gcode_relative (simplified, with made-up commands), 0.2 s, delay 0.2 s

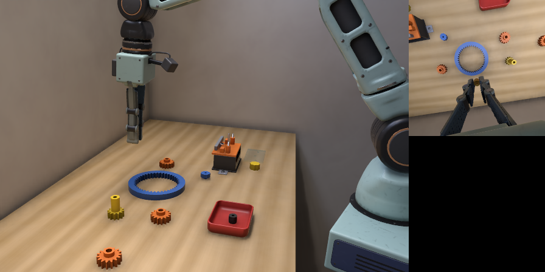R 553 190 136, 5 2 -100, -46 89 0, 16. Base. Camera -37 765 397, 54 -78 -31, -82 -58 3

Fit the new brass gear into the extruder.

G91 G1 X-14.9 Y-44.1 Z-0.3 A0.0 B0.0 C-1.1 S0.0
